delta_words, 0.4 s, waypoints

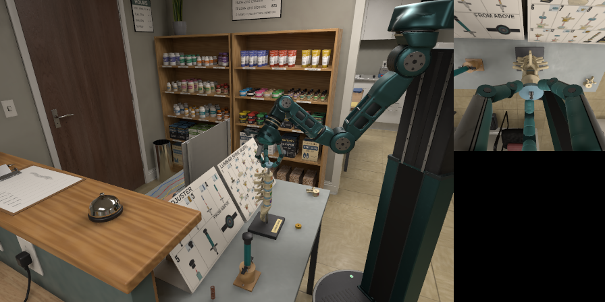R 157 462 1008, 0 100 1, 83 0 56, 33, tips 0 -22 152, 22 13 152, -23 13 152. Base. Camera 780, -1 37 93, 100 3 0

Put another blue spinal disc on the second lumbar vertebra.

R right 1 down 33 close 15t500506498i489497496m511495495 B500500500
